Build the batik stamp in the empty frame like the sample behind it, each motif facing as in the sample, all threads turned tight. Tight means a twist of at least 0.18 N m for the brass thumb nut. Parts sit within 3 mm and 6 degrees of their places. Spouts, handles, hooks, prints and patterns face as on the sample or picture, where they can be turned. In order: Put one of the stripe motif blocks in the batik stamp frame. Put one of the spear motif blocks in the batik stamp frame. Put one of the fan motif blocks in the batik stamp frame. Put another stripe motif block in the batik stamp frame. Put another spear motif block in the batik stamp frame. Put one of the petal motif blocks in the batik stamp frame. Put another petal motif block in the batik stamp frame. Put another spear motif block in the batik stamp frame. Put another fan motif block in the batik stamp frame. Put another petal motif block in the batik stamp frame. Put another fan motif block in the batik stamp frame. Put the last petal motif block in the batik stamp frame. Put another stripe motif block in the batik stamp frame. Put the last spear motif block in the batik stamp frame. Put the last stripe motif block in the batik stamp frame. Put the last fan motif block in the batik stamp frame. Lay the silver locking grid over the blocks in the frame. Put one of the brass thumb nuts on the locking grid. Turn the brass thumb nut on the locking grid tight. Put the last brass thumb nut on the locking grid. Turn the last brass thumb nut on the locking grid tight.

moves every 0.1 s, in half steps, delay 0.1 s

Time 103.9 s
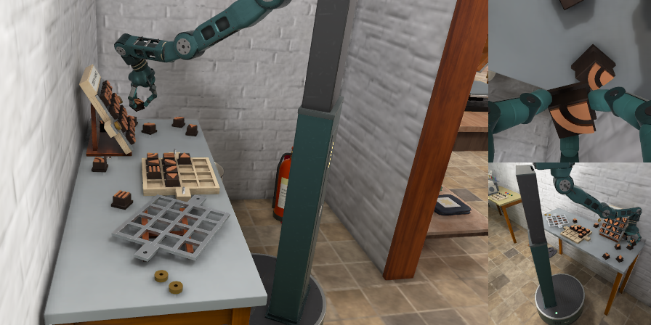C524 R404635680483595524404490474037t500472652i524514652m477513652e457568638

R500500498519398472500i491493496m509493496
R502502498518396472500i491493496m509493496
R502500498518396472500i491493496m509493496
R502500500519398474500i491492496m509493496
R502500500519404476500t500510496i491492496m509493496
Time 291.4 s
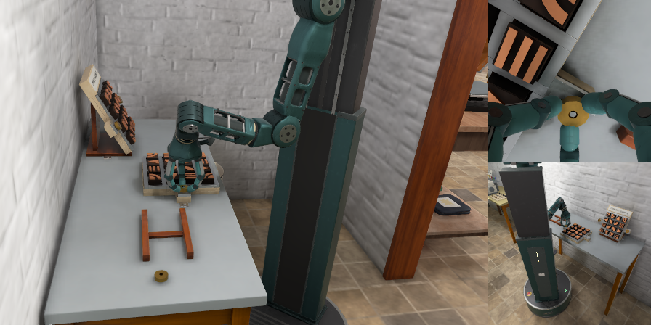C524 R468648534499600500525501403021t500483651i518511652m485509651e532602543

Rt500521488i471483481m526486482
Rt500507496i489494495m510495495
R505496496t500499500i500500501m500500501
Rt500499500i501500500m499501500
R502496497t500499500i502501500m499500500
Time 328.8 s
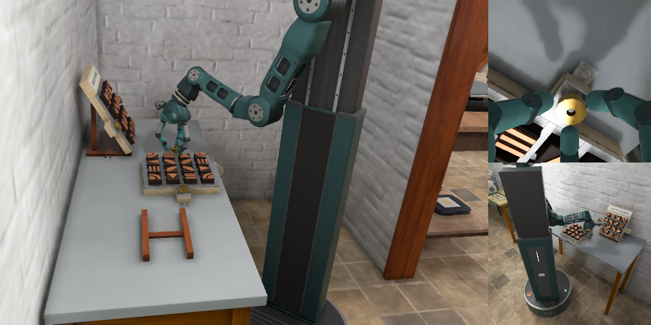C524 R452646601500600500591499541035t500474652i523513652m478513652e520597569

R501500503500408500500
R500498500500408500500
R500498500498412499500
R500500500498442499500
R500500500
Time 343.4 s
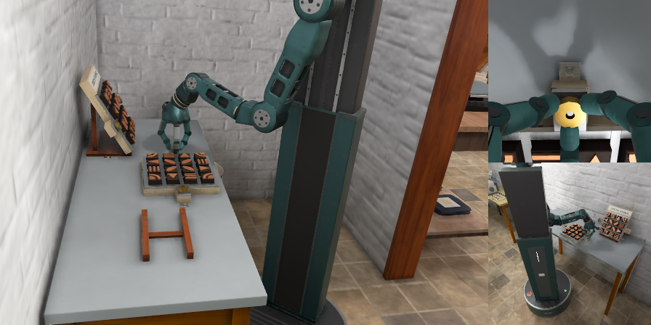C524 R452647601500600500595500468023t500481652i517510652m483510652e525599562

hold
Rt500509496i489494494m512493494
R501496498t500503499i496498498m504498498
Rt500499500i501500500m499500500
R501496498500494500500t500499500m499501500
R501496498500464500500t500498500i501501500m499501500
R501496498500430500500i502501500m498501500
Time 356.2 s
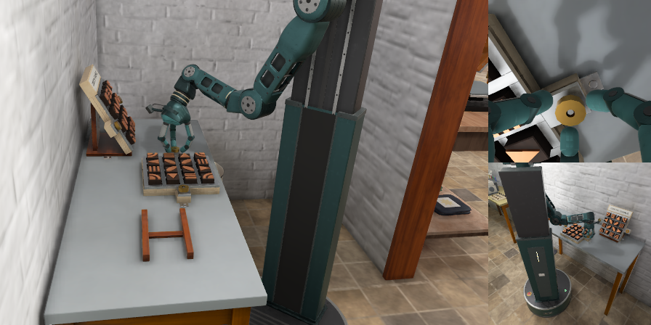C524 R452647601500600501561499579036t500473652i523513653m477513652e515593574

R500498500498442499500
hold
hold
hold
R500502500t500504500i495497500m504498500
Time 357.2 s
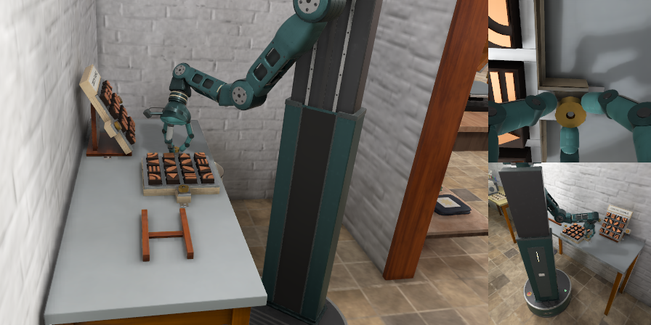C524 R452647601500600500525500597027t500478652i518511653m481511652e509589578

R503502499500590500500t500501500i497498499m503498499
R503500499502594501500t500505497i490494496m508496496
R501500498502594501500t500510495i485491493m513493493
R501502498500594500500t500512494i484491492m514492492
R501500498500594500500t500511495
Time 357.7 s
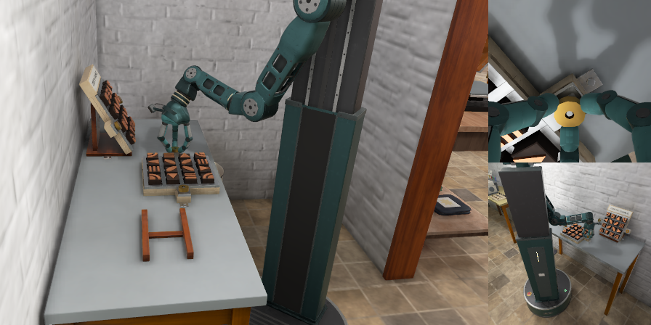C524 R452647601501600501583499556023t500480652i517510652m483510652e518595571

R501500498502596501500
R502500497502596501500
R502500497502588501500
R499500497500556500500
R499498497500524500500
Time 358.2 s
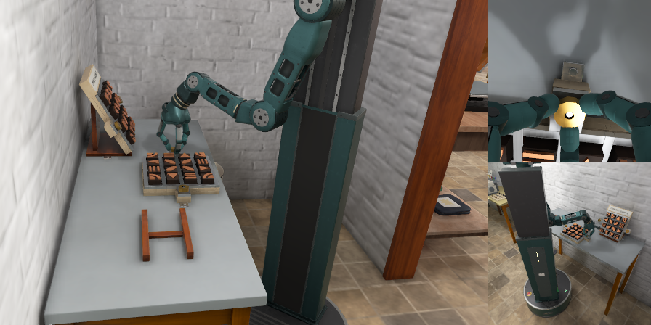C524 R452648601501600500598499478023t500480652i517510652m483510652e525599563

hold
hold
Rt500508497i489493495m510494496
Rt500503499i496498499m503498499
R499496497t500499500i501500500m499500500
R499496497500492500500t500499500
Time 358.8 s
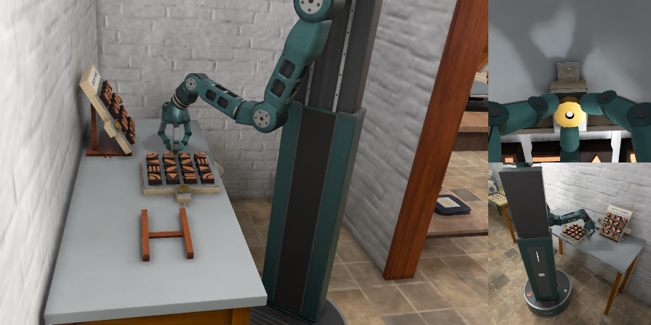C524 R452647601500600500595500468024t500480652i518510653m482510652e525599562

R501498498500462500500t500498499i501501499m499501499
R501498498500430500500t500498499i501501499m498501499
R500498500500410500500t500496500i503502500m496502500
R500498500500406500500t500497500i502501500
R499500502500406500500t500499500
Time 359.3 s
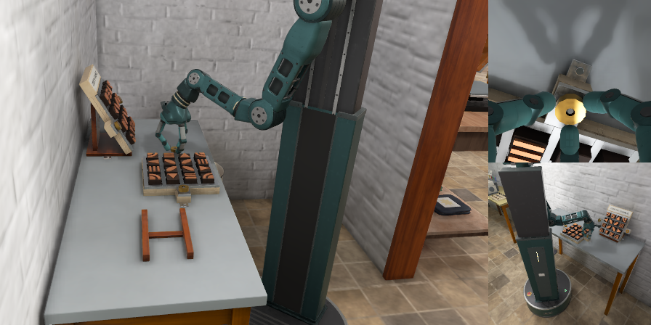C524 R452647601501600500599499517032t500475652i521512652m479512652e523598565

R499500502500406500500t500499500i502501500
R499500502500406500500
R500500500498408499500t500499501m499501501
R500500500498408499500
R500498500499412502500
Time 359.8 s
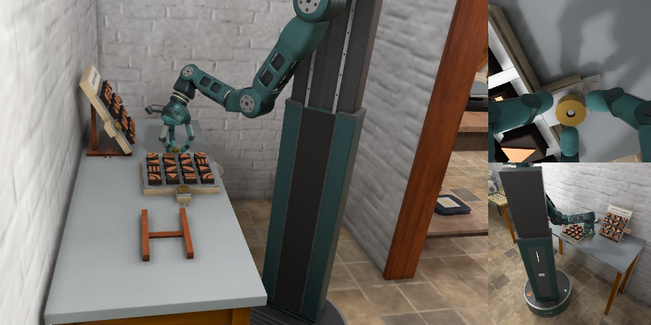C524 R452647601500600501554499584036t500474652i523513652m478513652e515593574

R500498500499442502500
hold
hold
hold
R500502500t500505500i496498500m505497500
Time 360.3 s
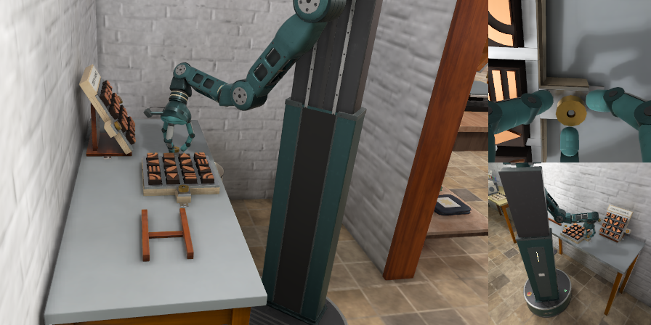C524 R452647601500600500523500597036t500473653i523513652m477513653e509589578

R499504502
Rt500505500i496498500m505497500
R500502500501506498500t500505500i496498500m505497500
R500502500501536498500t500505500i496498500m501499500
R500502500500570500500t500500499i498499500
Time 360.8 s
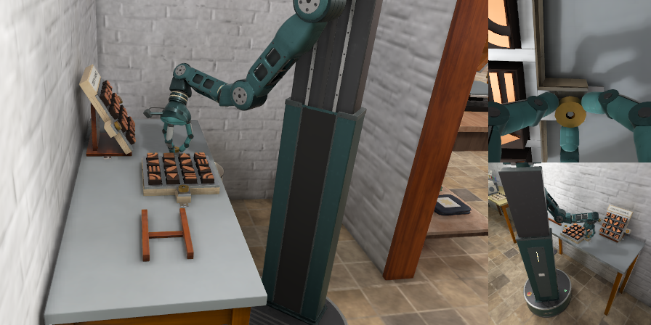C524 R452647601500600500527499596026t500479653i519511653m482511653e509589578

R502502501500590500500t500505497i495497497m508496496
R503502499500594500500t500509495i489494494m514492493
R501500498500594500500t500513494i485492492m517490491
R501500498502594501500
R501500498502596501500t500512495
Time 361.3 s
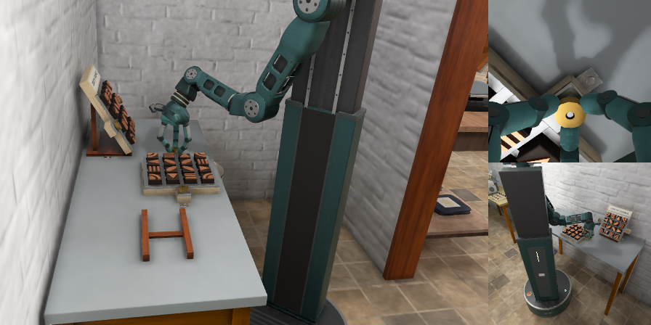C524 R452648601501600500587499549023t500480652i517510652m483510652e518595571

R501498498502596501500
R501498498500594500500
R501500498499588502500
R501498498501558503500
hold
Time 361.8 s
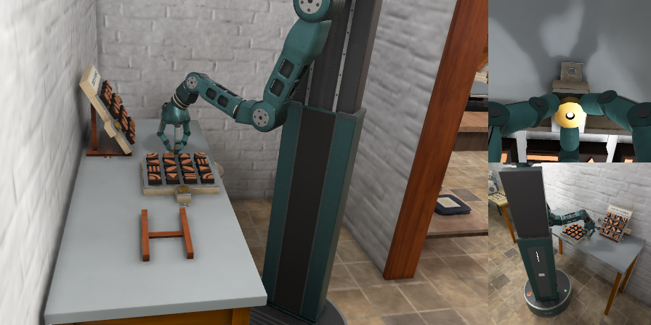C524 R452648601500600499596500472023t500481652i517510652m483510652e524599563

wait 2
Rt500506498i493496497m508495497
Rt500499500i499500500m501500500
R501496498i501500500m499500500
R501496498500494500500t500499500i501501500m499501500
R501496498501464498500t500499499i501501499m498501499
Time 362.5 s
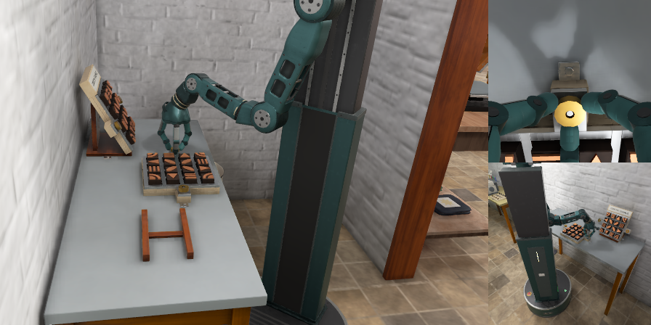C524 R452647601500600500595500469026t500478653i519511653m482511653e525599562

R501498498501430498500t500498499i502501499m498501499
R500500500500410500500t500495500i504502500m495503500
R499500502499408502500
R501500503500406500500
R501500503500406500500t500499500
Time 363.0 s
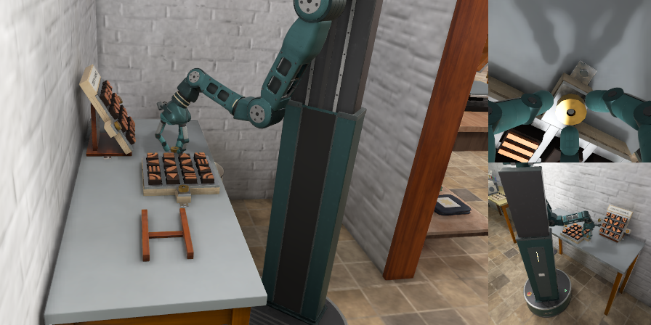C524 R452647601500600500595500532036t500473652i523513652m477513653e522598567

R499498502498406499500
R499498502498408499500
R500498500500406500500
R500500500500412500500
R498500499500444500500
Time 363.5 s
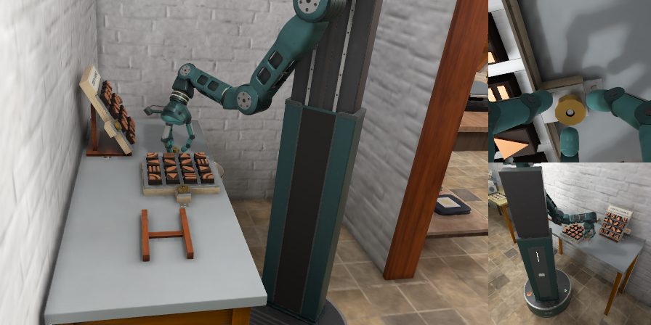C524 R452647601500600501540499592037t500473652i523513652m477514653e512591576

R498500499498478499500
hold
R502498501500500500500
hold
R500500500
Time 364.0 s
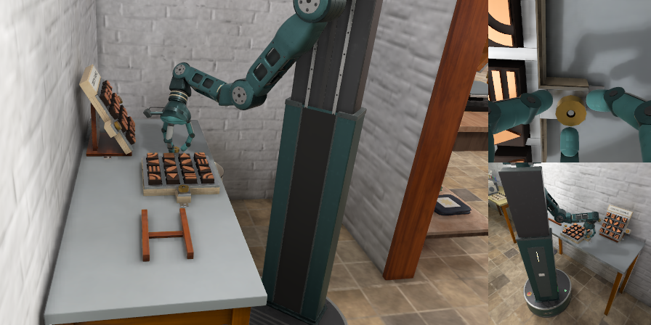C524 R452647601500600500523500597037t500473652i523513652m477514653e509589578

Rt500502500i498499500m503498500
R500502500t500505500i496498500m505497500
R500504500
Rt500505500i496498500m505497500
R500502500500506500500t500504500i496498500m505497500
R500502500500538500500t500504500i496498500m505497500
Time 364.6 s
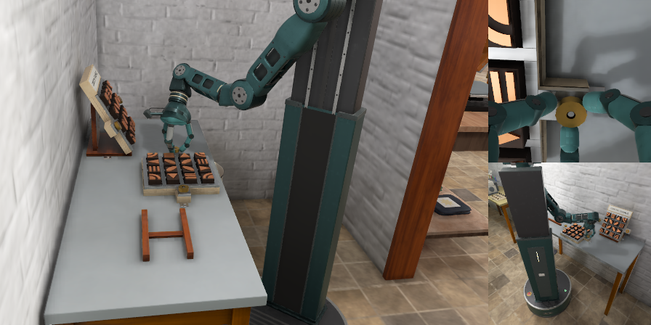C524 R452647601500600500523500597028t500478652i520511652m481511653e509589578

R500502500500572500500t500501499i497499499m504498498
R500502500500590500500t500506497i492496496m509495495
R500502500500594500500t500510495i487492493m515492492
R500500500502594501500m514492493
R501500498502594501500t500511495i487492493m515491492
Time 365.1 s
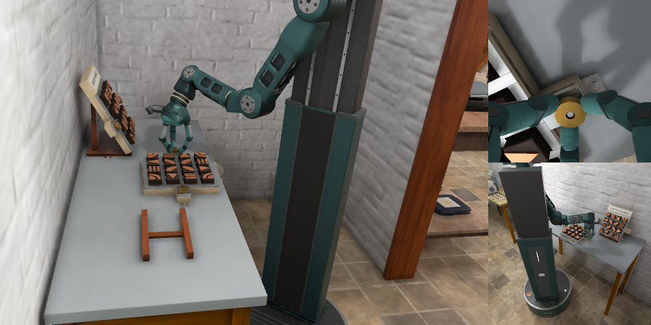C524 R452648601501600500573499569023t500480652i518510652m483510653e516594573

R501500498500594500500t500509496i488493494m513492493
R503500499500594500500t500508497i490494495m512493494
R501500498500594500500t500509496i488493494m513492493
R501500498502586501500t500510496i487492493m515491492
R501500498502556501500t500511496i486492493
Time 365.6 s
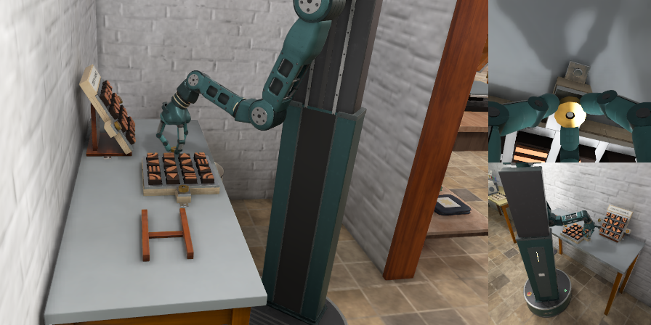C524 R452648601501600499600499492023t500480652i518510652m483510652e524599564

hold
Rt500511495m515491492
Rt500507497i491494496m511493495
Rm511493495
Ri490494495m511493495
R502500497i490494495m511493495
R503500495
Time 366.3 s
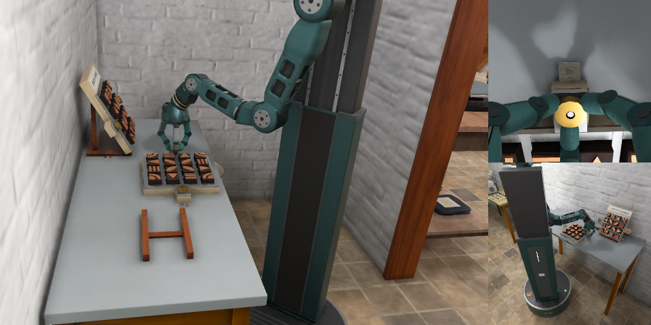C524 R452648601500600500595500468023t500480652i518510652m483510653e525599562

Rt500509496i489493494m512493494
Rt500510495i487492493m513492493
Rt500511495i486491492m514491492
Ri486491492m514491492
Rt500506498i493495497m507495497
R504498498t500500501i500500501m500500501
Rt500499500i501501500m499501500
R502496497t500499500i501501500m499501500
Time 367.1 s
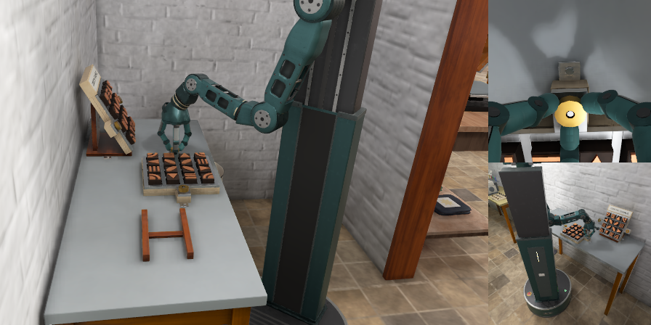C524 R452648601500600500595500469024t500479653i518511653m483510653e525599562

R502498497498482499500t500498499i502501499m498501499
R501498498498446499500t500498499i502501499m497502499
R502500501500418500500t500495499i504502499m494503500
R499498502500408500500t500496500i503502500
R499500502500406500500t500498500
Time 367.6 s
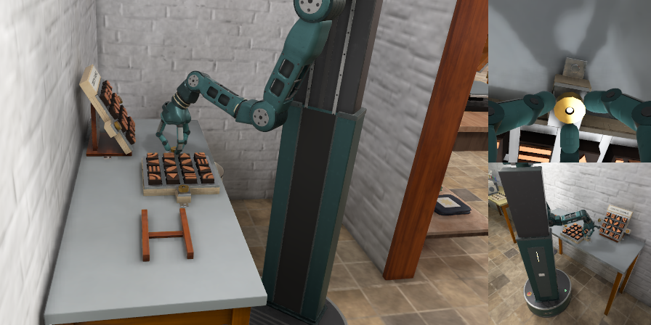C524 R452647600501600500600499500032t500475652i521512652m480512652e524599564

R499498502499406502500
R499500502499406502500
R499500502500406500500
R500500500500406500500
R500498500500408500500
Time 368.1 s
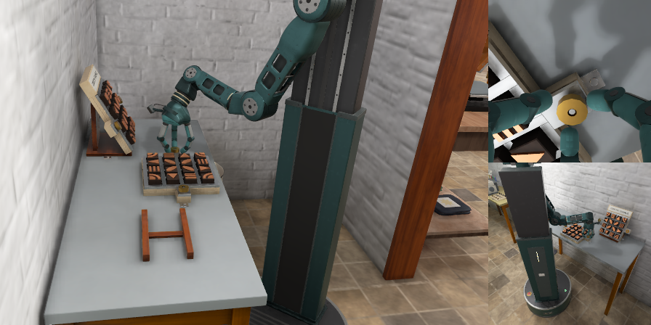C524 R452647601500600500567499574038t500473652i524514652m476514653e516594573

R500498500500428500500
R500498500498462499500
R500500500
hold
hold
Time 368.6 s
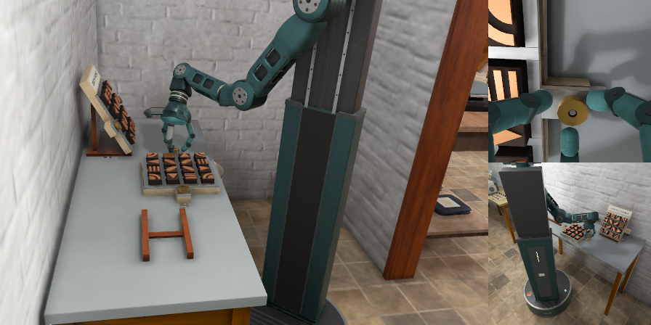C524 R452647601500600500523500597038t500473652i524514652m476514653e509589578

R500502500502500501500t500504500i496498500m505497499
hold
R500502500t500504500i496498500m505497500
R499502502500506500500t500504500i496498500m504498500
R499502502500536500500t500504500i496498500m504498500
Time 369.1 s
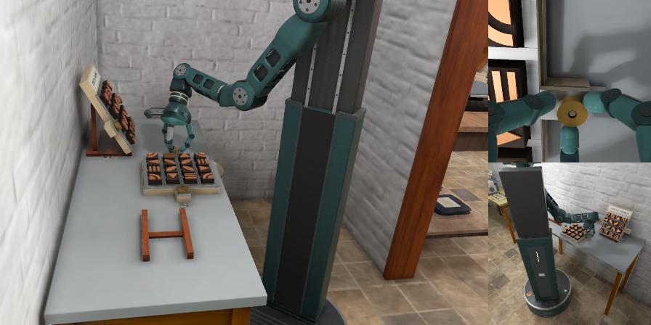C524 R452647601500600500523500597029t500477652i520512652m481511652e509589578

R500502500500570500500t500504500i496498500m501500500
R501500498500590500500t500499500i499499499m501499499
R503500499500594500500t500511495i485491492m516491492
R503502499500594500500t500522488i471484481m529483481
R501500498500594500500t500530481i463479470m536479471
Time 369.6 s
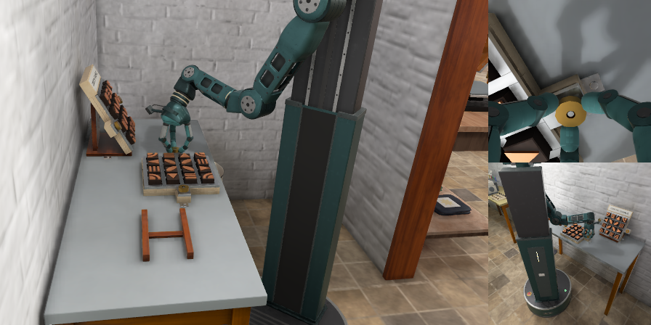C524 R452648601501600500572499569024t500479652i518511652m483510652e517594573

R502500497500596500500t500529482i464479471
R504500498500596500500t500528483
R505498496500594500500i465480472
R503498495502588501500
R503498495502558501500
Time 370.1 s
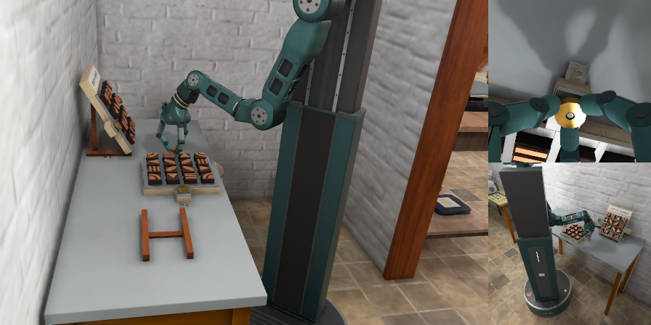C524 R452648601501600499600499493021t500482651i516510651m484510652e524599564

hold
hold
hold
Rt500515493i481489489m520488489
R503496495t500499500i499500500m501500500
Ri501500500m499500500
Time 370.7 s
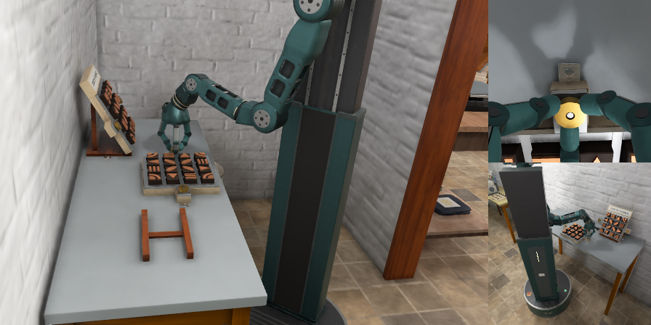C524 R452648601500600500595500468021t500481651i517510652m483510652e525599562

R502496497500494500500t500499500i501500500m499501500
R502498497500464500500t500499499i501500499m499501499
R502498497498430499500t500499499i501501499m498501499
R501498498500410500500t500498499i502501499m497502500
R499498502500406500500t500498499
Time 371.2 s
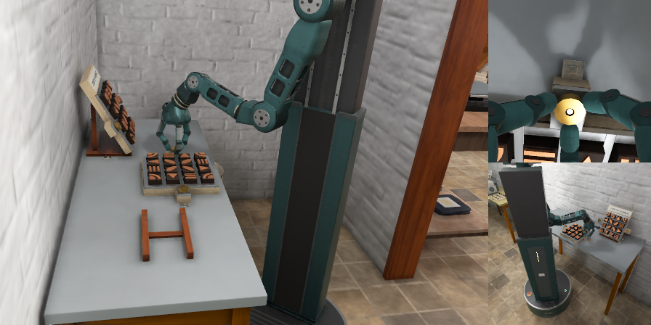C524 R452647601501600500600499492028t500477651i520511652m482511652e524599564

R499500502500406500500t500499500
R499500502500406500500
R499500502500406500500t500501500
R499498502500406500500t500500501i501500500m498501500
R499498502500406500500t500498501
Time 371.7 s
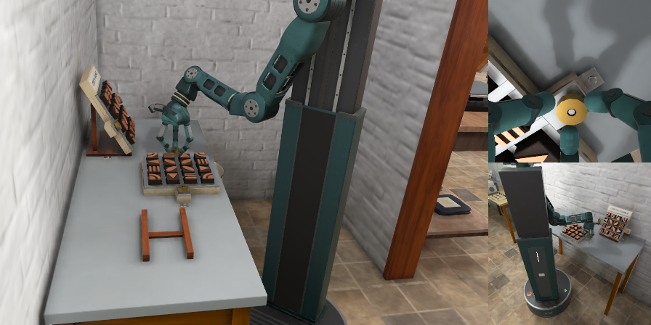C524 R452647601500600501573499568032t500476651i521512652m479512652e517595572

R500500500498412499500i502501500
R500500500498444499500t500498501i501501501
hold
hold
R501500498500500500500t500499500m499500500
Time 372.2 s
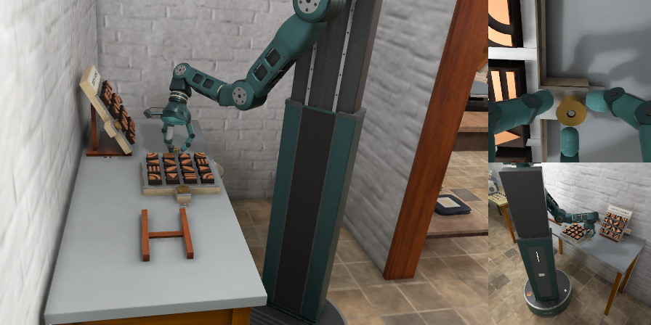C524 R452647601500600500523500597036t500474652i523513652m477513652e509589578

hold
R500500500t500503500i497498500m502499501
Rt500505500i495497500m503498501
R499502502t500505500m504498500
Rt500505500i495497500m505497500
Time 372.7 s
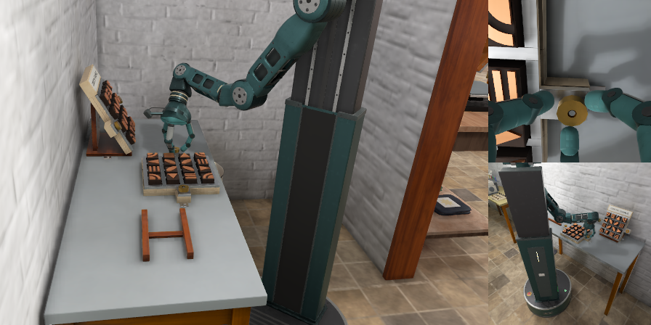C524 R452647601500600500523500597032t500476653i521512653m478513653e509589578

R500502500t500505500i499500500m505497500
R501502498500506500500t500505500m505497500
R501502498500514500500t500505497i492495496m507496496
R500500500500526500500t500515492i478487488m520488488
R500500500500540500500t500525485i466480476m532482476
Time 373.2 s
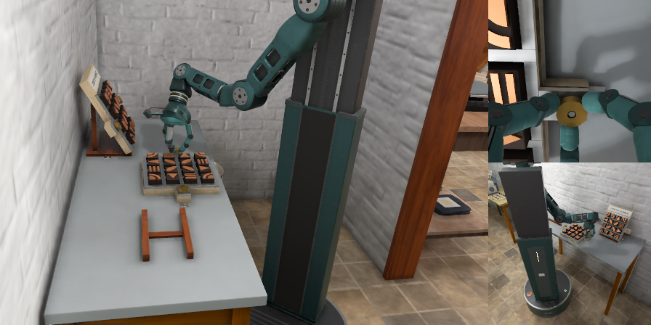C524 R452647601500600500528500596024t500481653i519511653m482510653e509589578

R500500500500566500500t500523487i469482478m529483479
R503500499502590501500t500522488i471483480m529484480
R503500499502604501500t500524486i468482476m532482476
R503500499500608500500t500527484i465480473m535480473
R504500498500608500500t500528482i464479470m536480470
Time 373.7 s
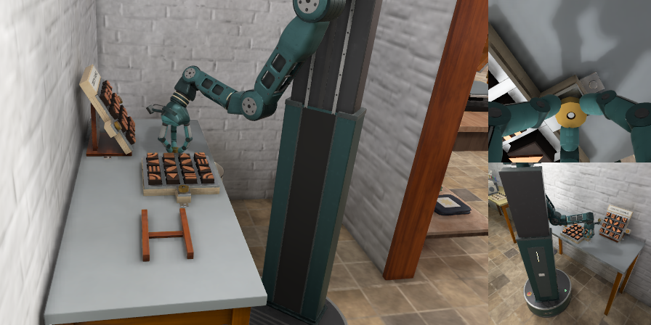C524 R452648601500600501578499562021t500482651i517510652m483510652e518595571

R504500498500600500500i464479471
R504498498500566500500t500528483
R505498496500528500500
hold
hold
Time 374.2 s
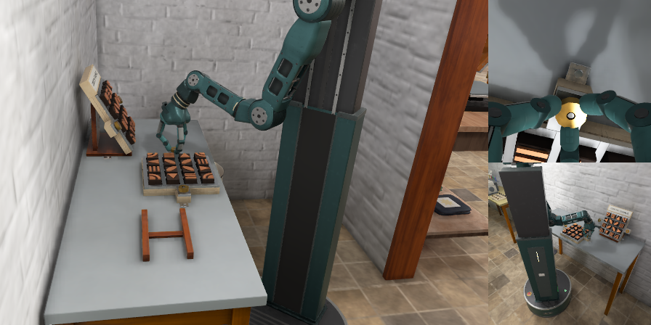C524 R452648601500600500600500500021t500483651i517510652m483510652e524598565

R505498496500536500500
R505498496500566500500
R503498495500556500500
R503498495
hold
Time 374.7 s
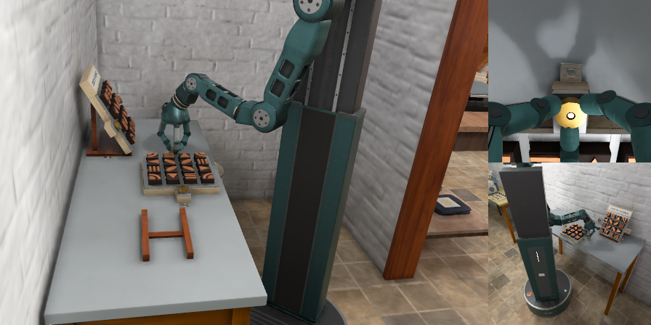C524 R452648601500600500596500471021t500483651i517510652m483510652e525599562

hold
Rt500515493i480489488m521489488
R503496495t500499500i499500500m501500500
Ri501500500m499500500
R503496495t500499500i501500500m499501500
Rt500499499i501500499m499501499
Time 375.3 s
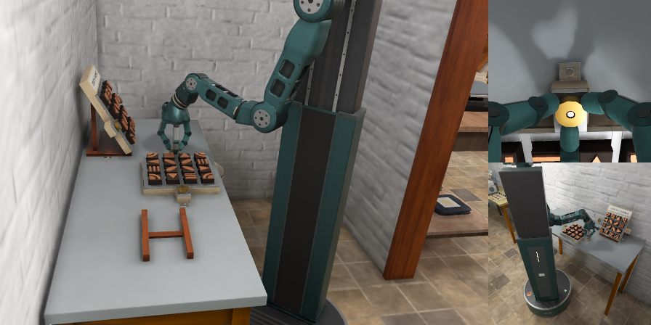C524 R452647601500600500595500469026t500480652i519511653m481511653e525599562

R502496497500496500500t500499499i501501499m498501499
R501498498500464500500t500495499i504502499m496503500
R503500499500430500500t500494500
R502502501500410500500
R499500502500406500500t500498501
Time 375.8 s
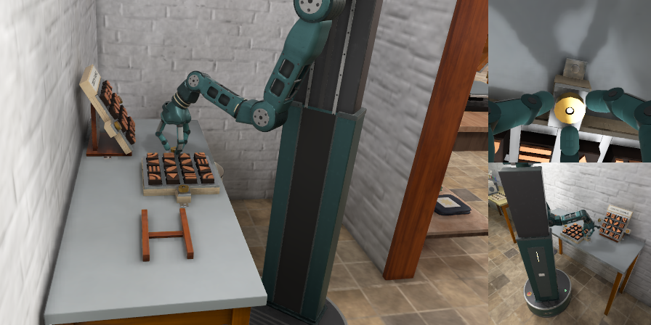C524 R452647601500600500600500500036t500473651i523513652m478513652e524599564

R499500502500406500500t500500501
R499498502500406500500
R499500502500406500500
R499500502500406500500
R500500500500406500500
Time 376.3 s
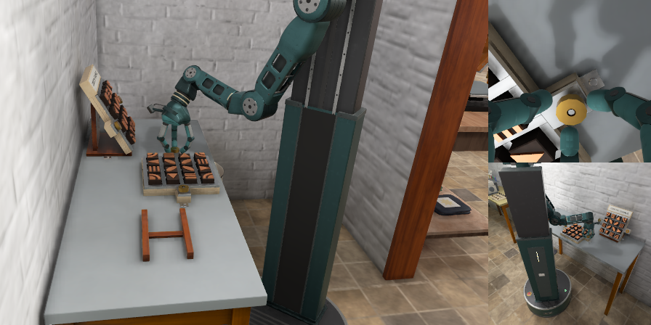C524 R452647601500600501567499574037t500473653i524514652m477513652e517595572

R500498500500414500500
R500498500498444499500
hold
R500500500500496500500
hold
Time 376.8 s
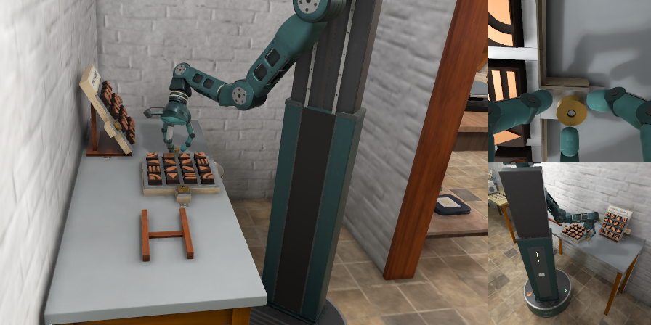C524 R452647601500600500523500597037t500473653i524514652m477513652e509589578

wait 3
R499500502
R499500502
R499500502
hold
hold
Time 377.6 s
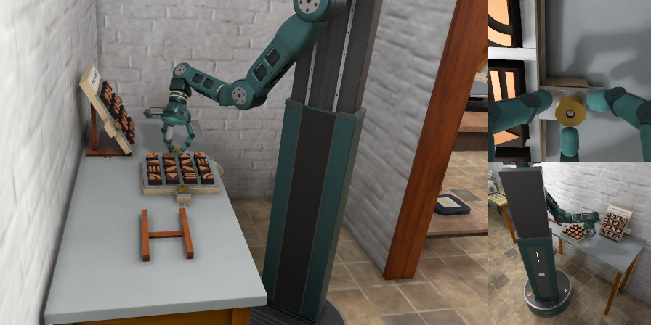C524 R452647601500600500523500597037t500473653i524514652m477513652e509589578

Rt500505500i497498500m504498500
R500502500
Rt500505500m504498500
R500502500500502500500t500505500i497498500m504498500
R500500500500508500500t500505500i497498500m504498500
R500500500500514500500t500501500i497498501m500500501
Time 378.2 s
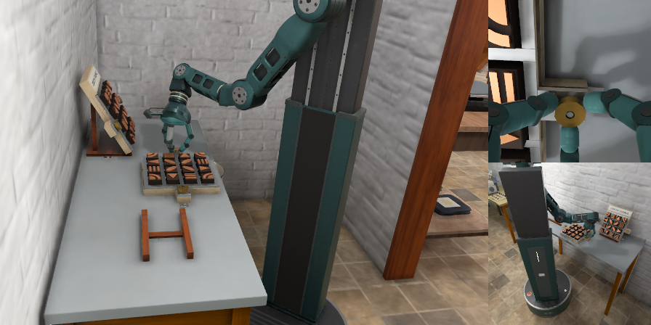C524 R452648601500600500524500597027t500479653i520512652m481511653e509589578

R500500500500524500500i497498501m499500500
R500500500500538500500t500507497i494497497m508495496
R500502500500560500500t500519491i481489488m522487487
R501500498500580500500t500526486i472484480m531482478
R501500498500590500500t500527484i470483478m534480475
